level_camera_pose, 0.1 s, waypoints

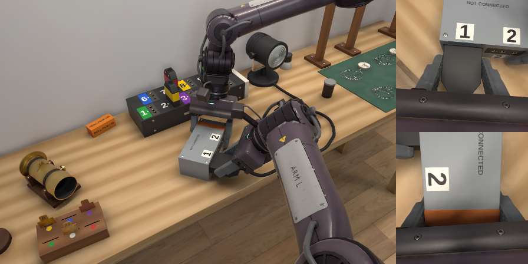R 4 579 613, -12 94 -32, -96 -2 29, 76. L 35 555 509, -61 76 22, 35 0 94, 51. Camera 600, -3 67 74, 100 5 0
R501645403488594468404498529076 L509639377439576522535500594051

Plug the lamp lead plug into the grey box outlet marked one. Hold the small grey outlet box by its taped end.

R505648401495594467402502520065 L505639377438575523534500594041
